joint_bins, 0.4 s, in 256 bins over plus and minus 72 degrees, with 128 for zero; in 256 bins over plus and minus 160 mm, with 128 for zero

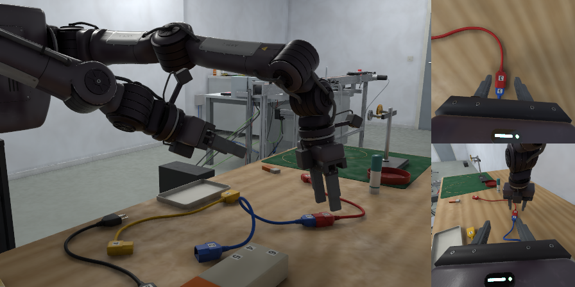R joints 103 0 -120 80 -1 -6 -74, 562 270 159, 36 83 -43, 93 -35 10, 56. L joints 93 20 -127 20 -68 28 -26, 697 411 51, 17 10 -98, 81 -57 8, 50. Torso joints 651. Camera 1040 -294 332, -66 72 -21, 74 68 0

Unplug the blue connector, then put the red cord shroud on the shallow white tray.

128 128 128 128 128 128 128 130 122 125 124 123 134 132 130 116 128
